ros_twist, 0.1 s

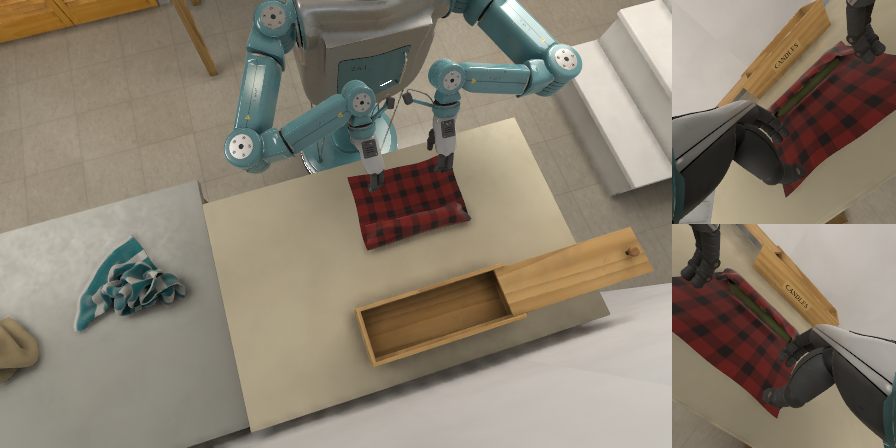R 447 -90 901, 2 0 -100, 100 0 2, 49, tips 15 15 125, 21 79 126, 4 79 125. L 446 91 900, 2 0 -100, -100 0 -2, 49, tips 15 -15 124, 21 -78 125, 4 -78 125. Base. Camera 801 -281 1812, -26 7 -96, 27 96 0

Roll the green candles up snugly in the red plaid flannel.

right_twist: {linear: {x: 0.000, y: 0.005, z: -0.040}, angular: {x: 0.00, y: 0.00, z: 0.00}}
right_gripper: {position: 0.049}
right_thumb: {thumb_x: 0.000, thumb_y: 0.000, thumb_z: 0.000}
right_index: {index_x: 0.000, index_y: 0.000, index_z: 0.000}
right_middle: {middle_x: 0.000, middle_y: 0.000, middle_z: 0.000}
left_twist: {linear: {x: -0.001, y: 0.000, z: -0.039}, angular: {x: 0.00, y: 0.00, z: 0.00}}
left_gripper: {position: 0.049}
left_thumb: {thumb_x: 0.000, thumb_y: 0.000, thumb_z: 0.000}
left_index: {index_x: 0.000, index_y: 0.000, index_z: 0.000}
left_middle: {middle_x: 0.000, middle_y: 0.000, middle_z: 0.000}
cmd_vel: {linear: {x: 0.000, y: 0.000}, angular: {z: 0.00}}
